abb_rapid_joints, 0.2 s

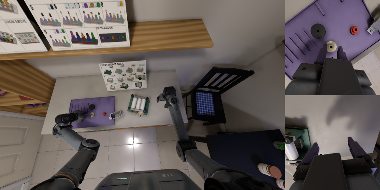R joints 6 -1 -5 86 -1 -92 6, 469 -208 120, 0 0 -100, 0 -100 0, 94. L joints 16 3 70 68 -66 -80 -48, 396 478 80, 30 -29 -91, -69 -72 0, 35. Torso joints 636. Base. Camera 216 -3 943, 36 -2 -93, -6 -100 0
T_ROB_R: MoveAbsJ [6.2,-0.6,-4.9,86.1,-0.7,-92.4,5.7], vmax, fine, tool0;
T_ROB_R: g_MoveTo 94.0;
T_ROB_L: MoveAbsJ [15.6,2.9,70.3,67.8,-65.8,-80.0,-47.7], vmax, fine, tool0;
T_ROB_L: g_MoveTo 34.5;
Set_torso [635.7];
Set_base [0.0,0.0,0.0];

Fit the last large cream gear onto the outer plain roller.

T_ROB_L: MoveAbsJ [14.1,3.7,66.9,66.0,-62.3,-76.6,-48.8], vmax, fine, tool0;
Set_base [-0.2,0.1,0.0];
